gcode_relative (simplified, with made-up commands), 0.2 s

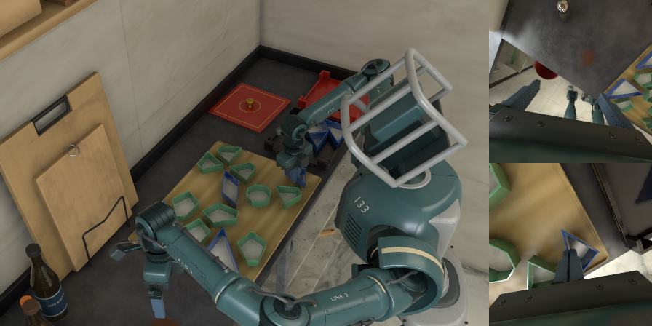R 270 -386 33, -7 -7 -100, -67 -73 9, 2. L 523 246 271, 0 0 -100, 0 -100 0, 110. Base. Camera 268 979 1301, 9 -74 -66, -99 -12 0

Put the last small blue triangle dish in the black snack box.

T1 G91 G1 X-0.8 Y-5.0 Z28.2 A0.0 B0.0 C-2.5 S0.2
